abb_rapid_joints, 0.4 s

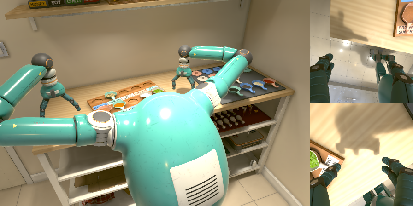R joints 93 101 -56 124 -73 90 7, 401 -326 941, -1 1 -100, -75 -66 0, 98, tips 0 -58 146, 12 57 147, -12 57 147. L joints 120 115 -62 127 -58 105 -45, 323 359 1056, 1 0 -100, 0 -100 0, 126, tips 0 75 145, 12 -74 147, -12 -74 147. Torso joints 391. Base. Camera -522 292 1578, 76 -35 -56, -44 -90 -4
T_ROB_R: MoveAbsJ [93.3,100.7,-55.7,123.9,-73.4,90.4,7.4], vmax, fine, tool0;
T_ROB_R: g_MoveTo 97.5;
T_ROB_R: Set_thumb [0.0,-57.9,145.7];
T_ROB_R: Set_index [11.5,56.5,146.9];
T_ROB_R: Set_middle [-11.5,56.9,146.8];
T_ROB_L: MoveAbsJ [119.8,115.2,-62.3,127.0,-57.5,105.4,-44.7], vmax, fine, tool0;
T_ROB_L: g_MoveTo 126.1;
T_ROB_L: Set_thumb [0.0,75.1,145.4];
T_ROB_L: Set_index [11.5,-74.1,146.5];
T_ROB_L: Set_middle [-11.5,-74.1,146.5];
Set_torso [391.4];
Set_base [0.0,0.0,0.0];

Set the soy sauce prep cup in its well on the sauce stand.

T_ROB_R: MoveAbsJ [86.8,119.6,-61.0,118.5,-69.4,82.6,-14.7], vmax, fine, tool0;
T_ROB_R: g_MoveTo 98.6;
T_ROB_R: Set_thumb [0.0,-58.2,145.6];
T_ROB_R: Set_index [11.5,56.9,146.8];
T_ROB_R: Set_middle [-11.5,57.3,146.7];
T_ROB_L: MoveAbsJ [119.7,115.2,-62.4,127.0,-57.6,105.3,-44.7], vmax, fine, tool0;
Set_base [0.0,0.2,0.0];
